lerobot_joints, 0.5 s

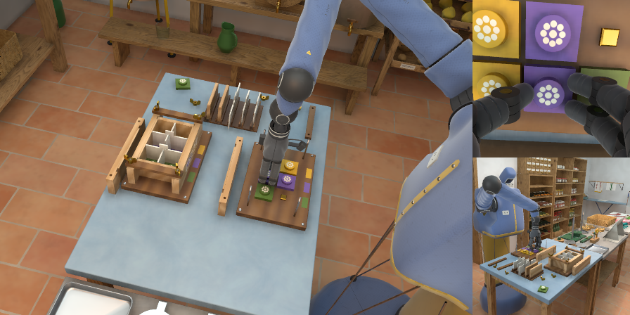R joints 116 21 -116 127 -63 9 93, 564 -20 36, 1 0 -100, -17 99 0, 32, tips 0 -29 177, 15 26 178, -15 25 178. Torso joints 618. Base. Camera 421 877 1108, 18 -64 -75, -93 -37 9
{"j1.pos": 115.7, "j2.pos": 21.0, "j3.pos": -116.2, "j4.pos": 127.4, "j5.pos": -63.2, "j6.pos": 8.9, "j7.pos": 93.5, "grip.pos": 21, "thumb_x.pos": 0.0, "thumb_y.pos": -29.1, "thumb_z.pos": 176.6, "index_x.pos": 15.2, "index_y.pos": 25.6, "index_z.pos": 178.1, "middle_x.pos": -15.2, "middle_y.pos": 25.4, "middle_z.pos": 178.2, "t1.pos": 617.7, "forward.pos": 0.0, "left.pos": 0.0, "turn_left.pos": 0.0}

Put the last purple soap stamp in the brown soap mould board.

{"j1.pos": 115.1, "j2.pos": 20.9, "j3.pos": -116.4, "j4.pos": 127.2, "j5.pos": -63.1, "j6.pos": 8.3, "j7.pos": 93.3, "grip.pos": 11, "thumb_x.pos": 0.0, "thumb_y.pos": -28.1, "thumb_z.pos": 176.1, "index_x.pos": 15.2, "index_y.pos": 26.6, "index_z.pos": 177.5, "middle_x.pos": -15.2, "middle_y.pos": 26.4, "middle_z.pos": 177.7, "t1.pos": 617.5, "forward.pos": 0.0, "left.pos": 0.0, "turn_left.pos": 0.0}
